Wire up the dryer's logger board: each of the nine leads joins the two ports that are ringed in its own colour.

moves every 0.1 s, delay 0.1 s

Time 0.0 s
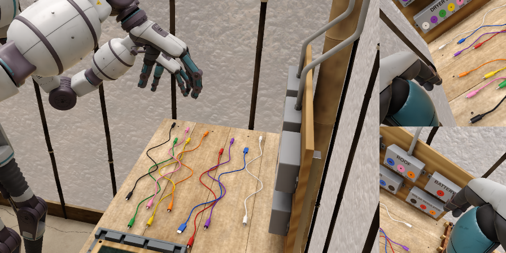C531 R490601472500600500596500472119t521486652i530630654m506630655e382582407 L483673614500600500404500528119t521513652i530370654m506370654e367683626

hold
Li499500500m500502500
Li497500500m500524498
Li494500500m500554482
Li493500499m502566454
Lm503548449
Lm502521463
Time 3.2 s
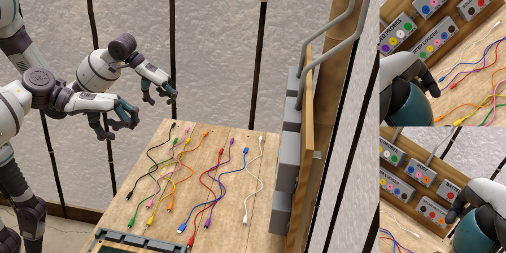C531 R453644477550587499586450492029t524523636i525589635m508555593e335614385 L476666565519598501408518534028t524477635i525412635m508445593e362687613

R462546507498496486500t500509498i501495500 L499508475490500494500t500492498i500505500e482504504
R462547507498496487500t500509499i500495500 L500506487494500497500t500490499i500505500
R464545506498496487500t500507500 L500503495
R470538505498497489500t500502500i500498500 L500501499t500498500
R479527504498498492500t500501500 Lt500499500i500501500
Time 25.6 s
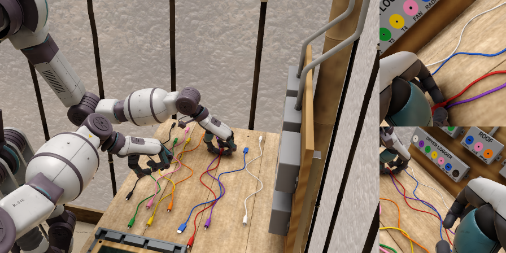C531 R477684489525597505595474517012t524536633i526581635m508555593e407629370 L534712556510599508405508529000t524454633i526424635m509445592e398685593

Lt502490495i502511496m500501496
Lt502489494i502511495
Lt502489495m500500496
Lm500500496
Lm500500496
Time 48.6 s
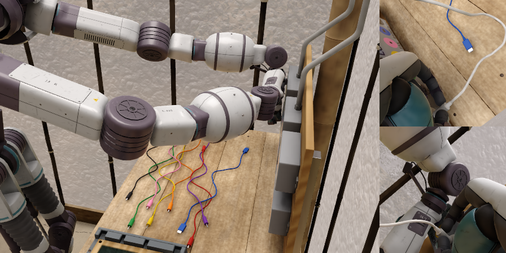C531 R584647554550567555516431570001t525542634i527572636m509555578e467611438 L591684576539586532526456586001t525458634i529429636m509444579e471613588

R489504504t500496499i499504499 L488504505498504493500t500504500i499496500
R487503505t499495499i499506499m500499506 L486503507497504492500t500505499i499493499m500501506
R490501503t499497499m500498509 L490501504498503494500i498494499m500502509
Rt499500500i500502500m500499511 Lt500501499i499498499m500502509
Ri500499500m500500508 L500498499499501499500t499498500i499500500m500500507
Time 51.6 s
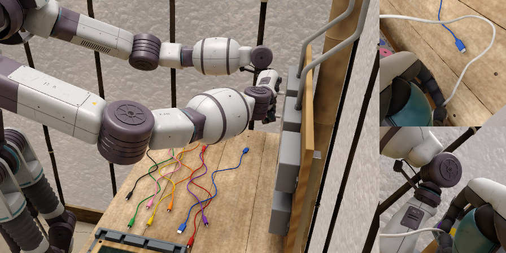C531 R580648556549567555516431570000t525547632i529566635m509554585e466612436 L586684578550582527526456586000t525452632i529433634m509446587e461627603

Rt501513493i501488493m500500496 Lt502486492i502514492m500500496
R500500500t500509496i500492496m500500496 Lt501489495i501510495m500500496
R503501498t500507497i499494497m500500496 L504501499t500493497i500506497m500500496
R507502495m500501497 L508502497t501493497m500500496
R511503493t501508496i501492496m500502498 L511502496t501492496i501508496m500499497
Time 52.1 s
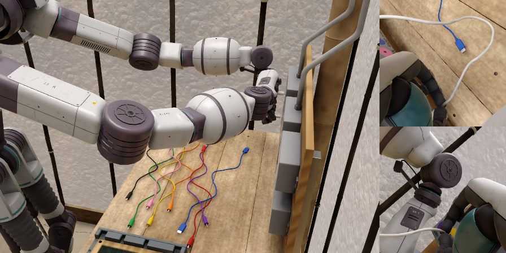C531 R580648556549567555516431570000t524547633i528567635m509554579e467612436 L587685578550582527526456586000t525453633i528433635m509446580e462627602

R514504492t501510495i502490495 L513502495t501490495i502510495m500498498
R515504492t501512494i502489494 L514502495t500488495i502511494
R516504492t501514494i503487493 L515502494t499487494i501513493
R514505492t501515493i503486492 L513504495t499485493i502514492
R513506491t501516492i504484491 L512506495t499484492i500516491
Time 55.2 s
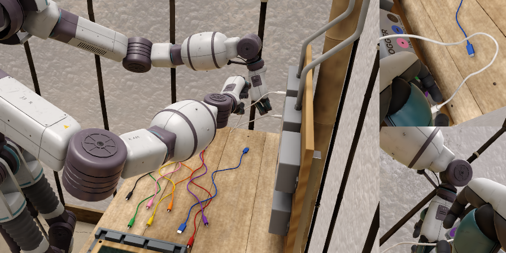C531 R547652543552568552522431569011t524536633i526581635m509554593e449618402 L578674583544580541493458590011t524464633i526419635m509445593e450636615

R469527460501518504500e462524467 L495499511499480495500
R476529458501519505500 L495501511499480496500
R482529458501519505500 L495503511499480496500
R486529458500520506500 L495503511498480496500
R487529458499520506500 L494503511498480496500
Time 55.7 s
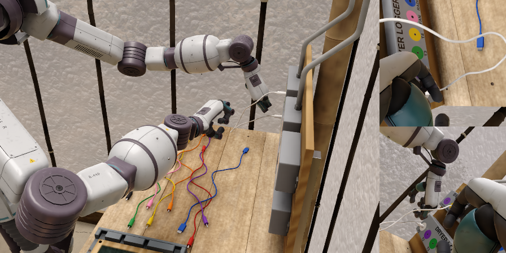C531 R533667522560572536547433557011t524536633i526581635m509554593e431629388 L575674589532579552459462583011t524464633i526419635m509445593e445642618

R487526457498520508500e479505484 L493503511498480496500
R487526456497519509500e484498484 L491504511497481496500
R489524454496518511500e489492484 L489506511496481496500
R489525455494516513500e491490485 L487507511495481496500
R490522456493515514500e495485487 L484509509494481496500
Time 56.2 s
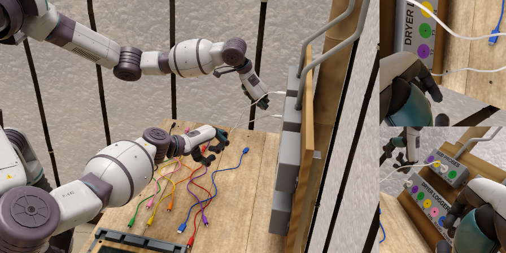C531 R526680498556582513573444540011t524536633i526581635m509554593e422629380 L570677595518581556431470566011t524464633i526419635m509445593e439648619

R491519456493514515500e498482488 L482508509493482495500
R492517457492512516500e500480489 L477512508491483495500
R492519457492511517500e502482490 L472516508489484496500
R493517458492510517500e503482492 L468517506487487495500e463524512
R493519459492510517500e503485494 L465519504485489495500
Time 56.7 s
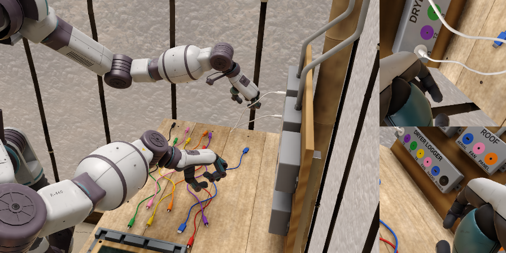C531 R520690476533594493591470527011t524536633i526580635m509554593e421621374 L558682599509588546412485546011t524464633i526419635m509445593e426659622

R494521462492510516500e503489497 L461522502484490495500
R494523468493509514500e504494500 L459523499485490495500
R497520480496506509500e503499502 L458521488485491495500
R499516492e502503502 L461518477487493496500
R500510498 L471517466492496498500
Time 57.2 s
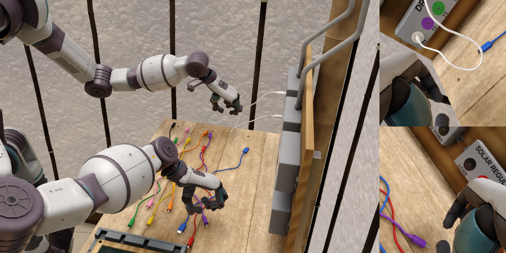C531 R516701460510598481598493516011t524536633i526580635m509554593e421618374 L539693596512597522405504532011t524464633i526420635m509445593e401672624

L482517463
L493514474
L498514489
L499511499
hold
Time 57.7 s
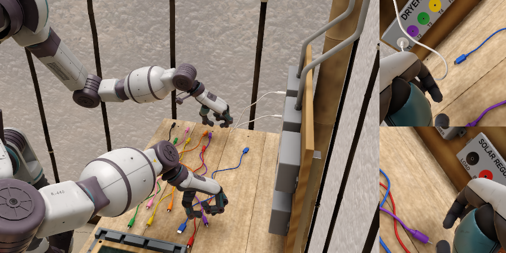C531 R516703459510598481599493516011t524536633i526580635m509554593e422619374 L532700584512597519405506529011t524464633i526420635m509445593e396677619

hold
L500500500
hold
hold
R501500500 L501500500
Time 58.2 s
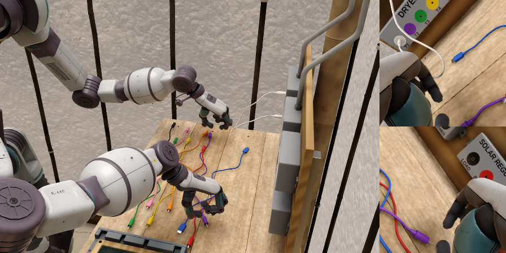C531 R516703460510598481598493516011t524536633i526580635m509554593e422619374 L532701584512598518405506529011t524464633i526420635m509445593e396677619

R501501499 L501500499
R500502498 L501501499
R500501498
R500500499
hold
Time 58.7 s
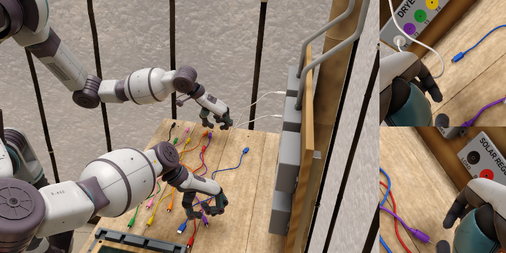C531 R516703459510598481598493516011t524536633i526580635m509554593e421619374 L532701584512598518405506529011t524464633i526420635m509445593e397677619

hold
R502506495499498500500 L498502499500495500500
R504513490499497500500 L496504498500489500500
R505520486500496500500 L494506496500484500500
R504521486500496500500 L494506496500481499500
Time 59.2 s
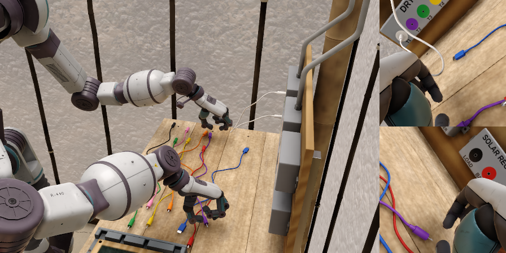C531 R517707456511597480598493519011t524536633i526580635m509554593e420619373 L531703584510598519402506517011t524464633i526420635m509445593e395680613

R502520492 L494507496500480499500
R500517501 L493509497501480500500
R498511510 L493508498501480500500
R497504516e506504508 L494508498501479500500
R495503520e508505509 L494509498501479500500
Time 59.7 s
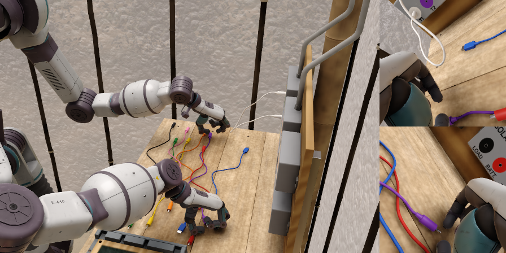C531 R517714457511597480597493521011t523536633i526580635m509554593e420622375 L527706583503598521402507482011t524464633i526420635m509445593e393685598

R495503520 L494510497501481500500e502504480
R496504517 L495515498501487500500e500502492
R497503513t503499501 L498515500501496500500
R498503508 L500512503500507500500
L500506505500515500500
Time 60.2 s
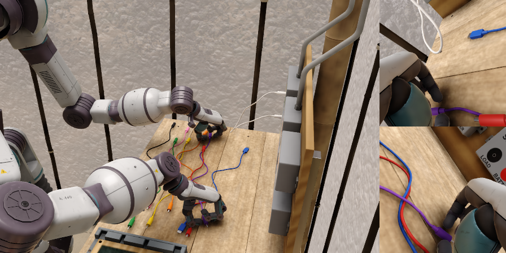C531 R516714464511597481597493521010t523537632i526580635m509554593e423624378 L525712582500598522405507468011t524464633i526420635m509445593e392686595

Rt503499502 L500502507500520500500
Rt503499502 L500502507500521500500
L501503508499521500500t500501501
Rt504498502 L501503508499520500500
Ri500500501 L501503507499517500500t500502501
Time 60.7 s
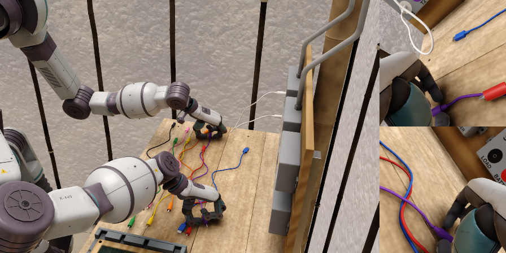C531 R516714464511597481597493521010t523537633i526580635m509554593e423624378 L525712585507598521400507502009t525463632i526420635m509445593e389683611

Rt504497502 L501503506499513500500
Lt499503502
L500503503500503500500i500499501
Rt503497502 L500503501t499503502
hold
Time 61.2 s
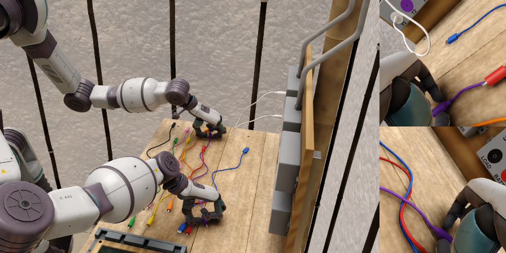C531 R516714464511598481597493521010t524537633i526580635m509554593e423624378 L526712586510598519401507513010t525463633i526420635m509445593e388680617

Ri500501500 Lt499504502
Rt500502501i500496500 Lt499499501i500503500
Rt500504501i501495500 Lt499497501i500505500
R500503501
Ri501495500 Li501505500
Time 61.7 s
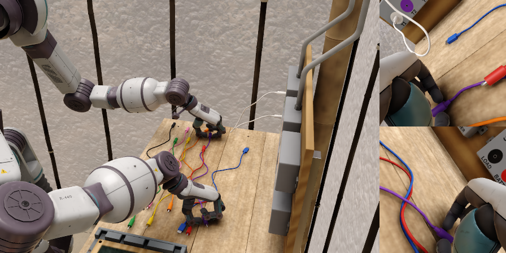C531 R515714464511598481597493521006t523539633i527576635m509554593e423624378 L525712586510598519401507513006t524461633i526423635m509445593e388680617

Rt501502500i500495500 Lt500498500i500504500
Rt501502500i500495500 Lt500498500i500504500
Rt500503500i500495500 L501503501t500497501i500504501
Rt500503500 Lt500497501i500504501
Rt500501499i500499499 Lt500496501i500504501
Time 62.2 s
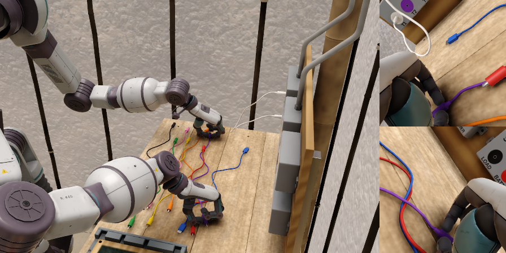C531 R516714464511597481597493521000t523542633i527571635m509554593e423624378 L526712586510598519401508513001t524458633i527429635m509445593e388680617

Rt501507497i501494497m500500497 Lt501498499i501503499m500500499
Rt502511495i502489495m500499496 Lt501493496i501507496m500500496
Rt502512495i502488495 Lt502488494i502512494
Rm500500496 Lt502487494i502512494m500500496
Rm500500496 Lm500500496
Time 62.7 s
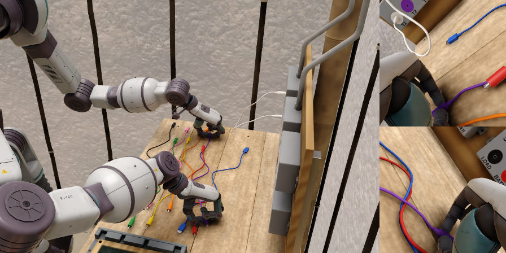C531 R516714464511597481597493521000t524543632i527570635m509554589e423624378 L526712586510598519401508513000t524456633i527430635m509445589e388680617

Rt502512495m500500496 Lm500500496
Rm500500496 Lm500500496
Lm500500496
R499502499i502488494m500500496 L499502500
R499501499496500500500 L499501500504500500500m500500496
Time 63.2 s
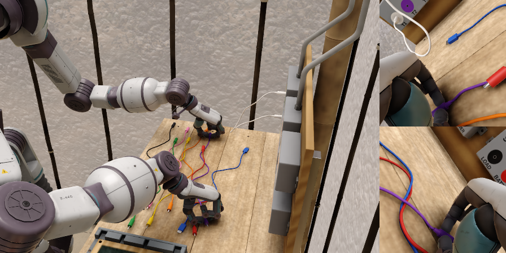C531 R516714464511597481597493521000t523544632i527570635m509554583e423624378 L526712586510598519401508513000t524456633i527430635m509445583e388680617

R500500500488501498500m500501497 L500500500512499499500
R500500501482501496500 L500500499519499498500
R500500502479501495500 L500500498522499497500m500499498
R500500501478502495500m500501499e520509524 L500500498522499497500
R500501501478502495500 L500501498521499498500
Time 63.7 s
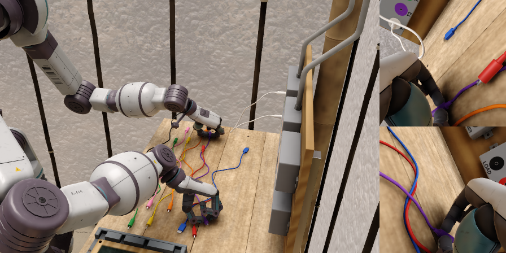C531 R516713464516588455597493522000t523544632i527570635m509555580e429628386 L526711587513588546401508514000t524456633i527430635m509444579e390682613

R500501501478502495500 L500502499521498498500
R499502501478502496500 L500502499522498497500
R499502501478502496500e519509529 L499503499522499497500e506501493
R500503501478502495500 L499503499522499498500
R500500500482501496500 L500501500517499498500
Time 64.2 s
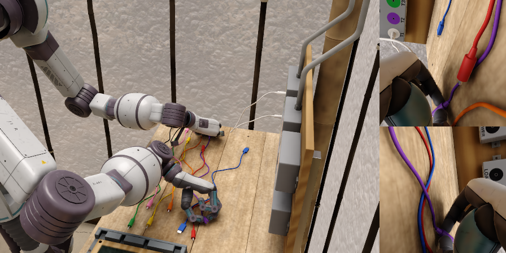C531 R516712463521566427597493521000t523544632i527570636m509556579e438632399 L526710587515565574401508513000t524456633i527430635m509444579e393682609

R500496500 L500497500510499499500
R500489499499500500500 L500489501501500500500
R500483498507500502500 L500483501492501502500
R500480498512500503500t503510496i502489494m500500499e493484479 L500479502487501502500t502492496i502509495
R500480498514499503500t503509497i502490495e491483477 L500480502485501502500t501493497i501508496
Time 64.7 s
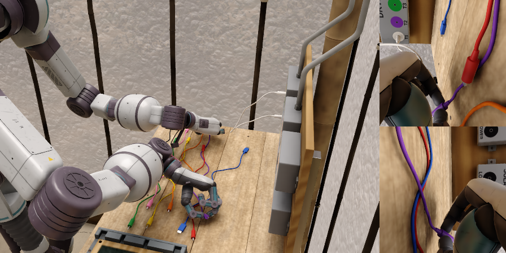C531 R516706463520566428597493521000t523544632i527570636m509556579e438630397 L526704587515566573401507514000t524456633i527430635m509444579e394682609

R500486499512499503500t503508497i502491495e492488481 L499487501488501502500t502492497i502509496
Rt502507497i501492496 Lt501495498i501506497
Rt502506498i501494497 L500500500t501493497i501507496
L501500500500499500500t501495498i501506497
hold
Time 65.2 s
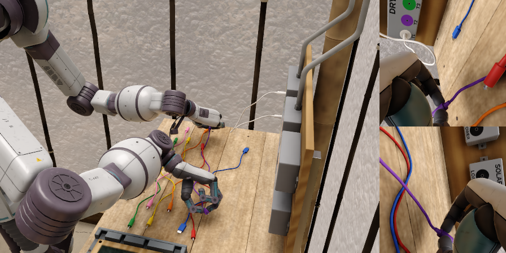C531 R516702463519574435597493522000t523543633i527570636m509556578e436627392 L526701587515574566401507514000t524457633i527430636m509444579e394681610

hold
hold
hold
R499501500 L500502500
hold
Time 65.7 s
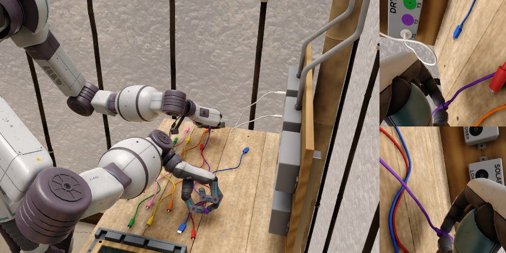C531 R516702463519574435597493522000t523543633i527570636m509556578e436627392 L526701587514574566401507513000t524457633i527430636m509444579e394681610

L499502500
hold
hold
hold
R501494503 L500493498500501501500
R503487508501499499500 L501484495500502502500
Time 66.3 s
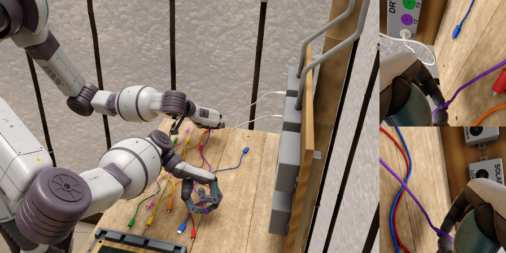C531 R516702463519574435597493522000t523543633i527570636m509556578e436627392 L526701587514574566401507513000t524457633i527430636m509444579e394682610

R509481520505495498500 L505469490502506505500t501494497e519491505
R514482532508491498500 L508461486505510509500e530486506
R519485542511488497500 L511457484507513512500t501493497i501507496e537482505
R521490546512486496500t501506498 L512461485507513513500t501492497i501508496e539482502
R523493546513485496500t501507497i501492496 L512463486507514514500t501490496i502509495
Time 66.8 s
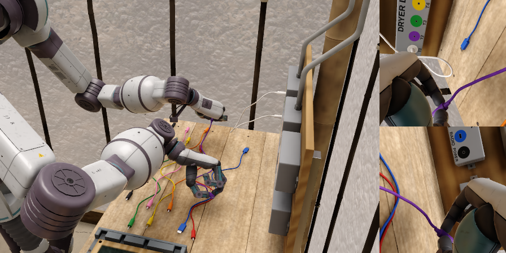C531 R523694478530580447594487532000t523543633i527570636m509556578e440625395 L528684581515571569404493528000t524457633i527430635m509444579e407675612

R523494546513485495500t502508496i502491495e507500508 L512464485507514514500t501489495i502511494
R524494547514485495500t502510496i502490495e507500509 L513464485506515514500t502488495i502512494
R524495548514484495500t502511495i502489494e507502511 L513465485506515513500t502488494i502512493
R524496547513484496500t502512495i502488493e506505512 L514467487505515513500
R524496547513484496500t502512494e507505514 L515467487505516512500
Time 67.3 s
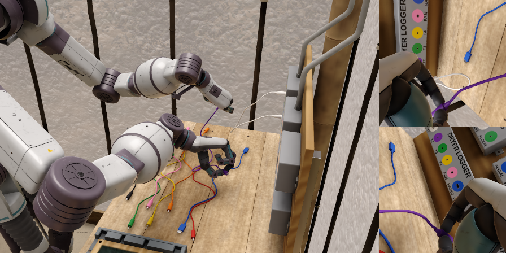C531 R535692502546585475581471550000t523543633i527570636m509556578e444626400 L534667574518565573419468549000t524456633i527430636m509444579e426664611

R525495548513483496500e508505516 L516466487504516512500
R525497548513483496500e509507519 L516467487504517511500
R525497548512483496500e509509522 L518467488503517511500
R526496548512483496500e510509526 L519467489502518510500
R526496548512483496500e510510530 L519468490501518510500
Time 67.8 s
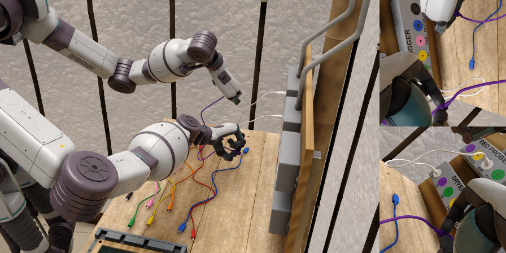C531 R548689527554584505563455563000t522544633i527570636m509556578e449628411 L543650567527564572444450566000t524456633i527430636m509444579e442651609

R526497549511483496500 L519470490501518510500
R526497548511483497500 L521470490500518509500
R526497546510484497500 L522471490499519509500
R527497542510485497500 L522472492499519508500
R527497540509486497500 L522473494499519508500
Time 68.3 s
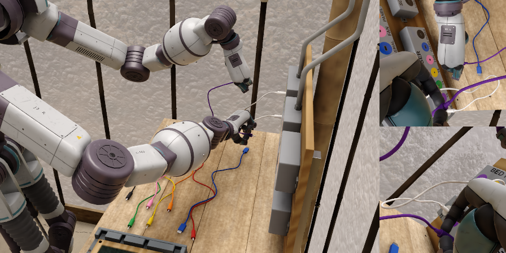C531 R562687552553577535542440569000t522544632i527570636m509556578e455633431 L554635562539568562477442578000t524456633i527430636m509444579e455636605

R529497535508487497500 L523477498499519508500
R530498530507489497500 L525482502500518508500
R531499519505492498500 L526494513500517508500
R529500510503495499500 L526508523500516507500
R523499502502498499500 L522524533499511504500
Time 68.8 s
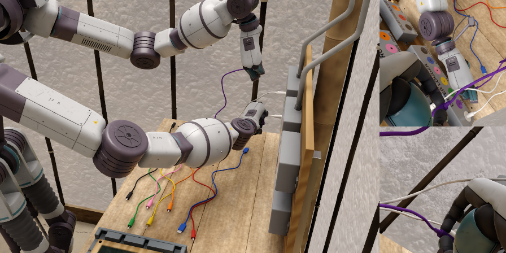C531 R576686567547570553526431568000t522544632i527570636m509556578e461632457 L566627563546574548511441580000t524456633i527430636m509444579e463622603

R514499500 L517534536
R506500499 L515538535500501500500
R503498499t503511496i502489494 L518533529
Rt503507498i502492496 L524524518
Rt502506498i501494497 L527517507
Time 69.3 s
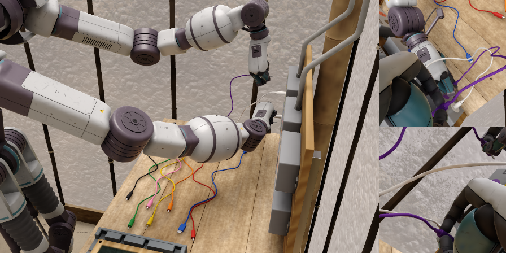C531 R582685567547569555525430567000t522544633i527570636m509556578e462631463 L576643579548576544518442580000t524456633i527430636m509444579e462623607

L523508499
L515502497
L506500497
Lt502490495i502511494
Lt502493497i502507496
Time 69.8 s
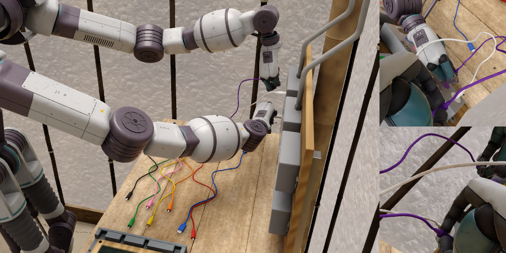C531 R582685567547569555525430567000t523544633i527570636m509556578e462631463 L585646578548576545518442579000t524456633i527430636m509444579e465618602

Lt502495498i501506497
hold
hold
L500499500
R501499500 L501498500
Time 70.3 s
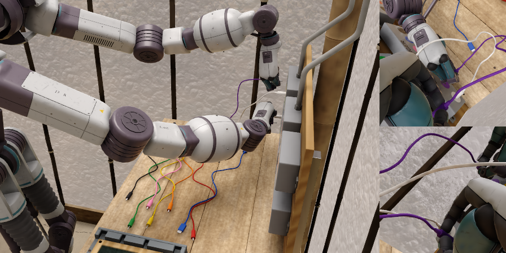C531 R582685567547569555525430567000t523544633i527570636m509556578e462631463 L585646579548576545518442579000t524457633i527430636m509444579e465619602

hold
hold
hold
R502501500500500501500 L501501499501500501500
R504500500500500502500 L503501498
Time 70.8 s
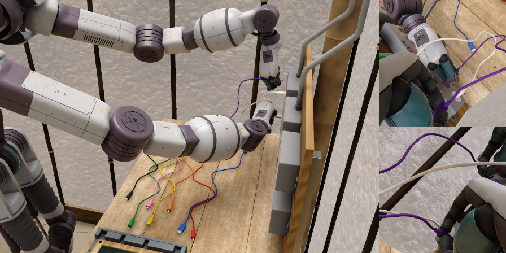C531 R582685567547569555525430567000t523544633i527570636m509556578e462631464 L585646579548576545518442579000t524457633i527430636m509444579e466618602

R506500500500501503500 L506502497501499502500
R506501500500501504500 L506504497501499502500
R506501500 L506502497
R505500499 L505500498
R503500499 L504499499
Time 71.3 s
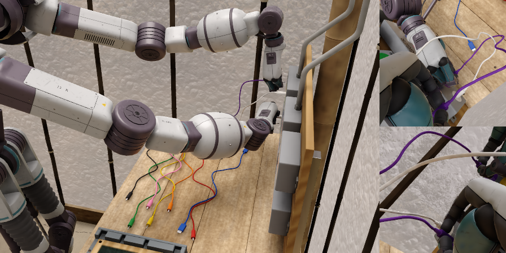C531 R585686567544571555528431567000t523544633i527570636m509556578e463628468 L588647577546576546519441579000t524457633i527430636m509444579e468614598

R502500499
R502499498 L502499500
L501498500
R501499498 L501498500
R500500498
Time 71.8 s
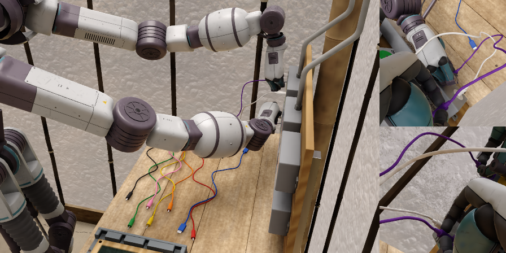C531 R586685566544571555528431567000t523544633i527570636m509556578e464628469 L589646577546576546518441579000t524457633i527430636m509444579e469614597

R501500499 L501500499
L502500499
R502500500
hold
Ri502492496
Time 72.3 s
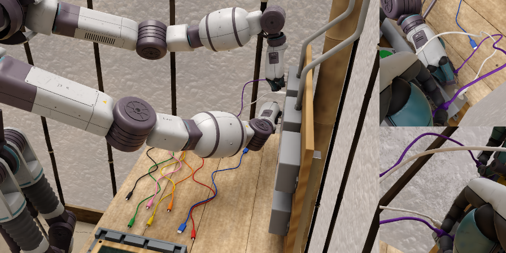C531 R586685566544571555528431567000t523544633i527570636m509556578e464627470 L589646577546576546519441579000t524457633i527430636m509444579e469613597

Rt502508497
Rt502507497
R501500500499498497500t502509496i501490495m500500501 L501500500500501501500t501491496i502509495m500500501
R501500500498493492500t502511495i501488493 L501500500500503503500t501489495i502511494
R501500500498492491500t503513494i502487492 L501500499501504503500i502511493
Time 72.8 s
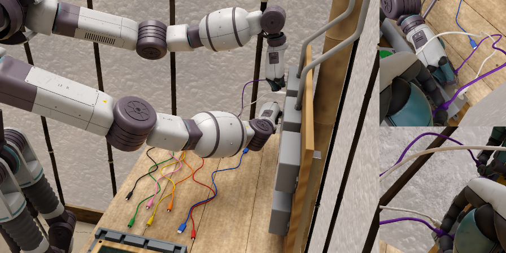C531 R586685566545570555525431568000t523544633i527570636m509556579e464627473 L589646577546576546520441578000t524457633i527430636m509444579e469612596

R502500500t503516492i503484490 L502501499t502486494i503514492
R503499499t503518491i504482489 L503501498t502483492i503516490m500500499
R504499498t503521489i503481487 L504500498t503481490i504518488
R504498499t503523487i502480486 L503501497t502478488i502520487
R505499498t504525485i504477484 L504502497t503476487i502521486
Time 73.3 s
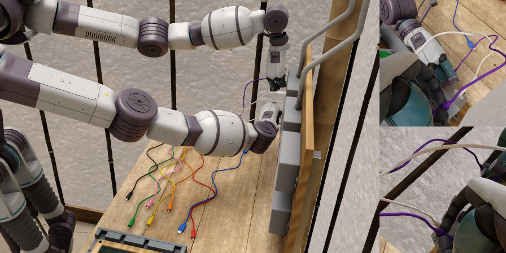C531 R587685566546568557516430570000t524543633i528569636m509556579e464625480 L590646577545577545523441577000t525457633i529431635m509444579e471610594

R504499497 Lt504475486i505523484
hold
hold
hold
hold
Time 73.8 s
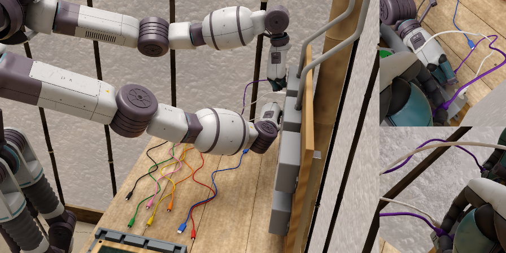C531 R587685566546568557516431570000t524543633i528569636m509556579e464624482 L591646577545577545523441577000t524456633i527430636m509444579e471609594

R501500499t502520489i503482488 L501501499t503481490i504518488
R500500500t501507497i501493497 L500501500t501493497i501507497
Rt500499500i499500500 Lt500501500i500500501
R499501500500500499500i500501500 L499501500i500499500
R497503501499502498500t500499500i500501500 L497502501t500501500
R493505503499504496500t500499500i500501500 L493503503i500499499
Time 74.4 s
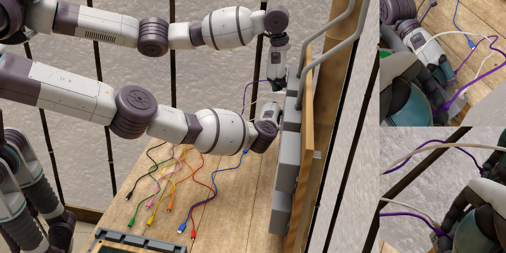C531 R587685566548568556516431570001t524542634i528571637m509556579e464626478 L590646577546577545523441577001t524458634i527429637m509444579e470610594

R488504504499506493500t500497499i500503499 L489503504t500503499i499497499
R485502505499507492500t500494499i499507498m500499504 L488502504t500505499i499493499m500501504
R489500503499505494500t500495500i499507498m500500507 L491501503m500500507
Rt500499500i499504499m500500507 Li500497500m500500507
Rt500502500i499500500m500500507 Lt500499500m500500508
